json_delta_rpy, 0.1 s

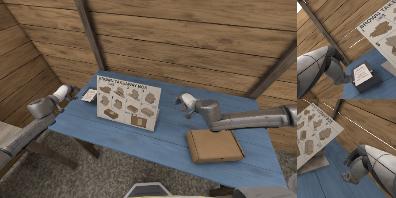R 564 -206 169, 23 15 -96, 93 25 26, 31, tips 15 27 134, 24 74 135, 6 74 135, -11 75 131. L 714 450 156, 55 -18 -82, -78 26 -58, 20, tips 14 -25 134, 16 -76 136, 6 -47 80, -11 -43 72. Base. Camera 133 -3 764, 64 -3 -76, -5 -100 0

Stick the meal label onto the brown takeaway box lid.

{"left": {"position": {"x": -0.2, "y": -0.4, "z": 0.0}, "grip": 0.20}}
